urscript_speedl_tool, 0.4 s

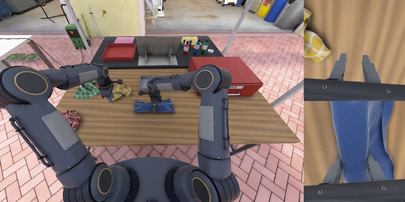R 16 655 459, 0 100 1, 0 -1 100, 43. L -263 571 468, 1 100 0, 1 0 -100, 30. Base. Head 0 52. Camera 693, 0 78 62, 100 0 0

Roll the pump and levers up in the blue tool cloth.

speedl(in_tool([-0.064, 0.053, -0.111, 0.00, 0.01, 0.00]), a=5) # right
rq_move(168) # right
speedl(in_tool([0.000, 0.000, 0.000, 0.00, 0.00, 0.00]), a=5) # left
rq_move(186) # left
set_base([0.000, 0.000, 0.000])
set_head([0.00, 0.00])
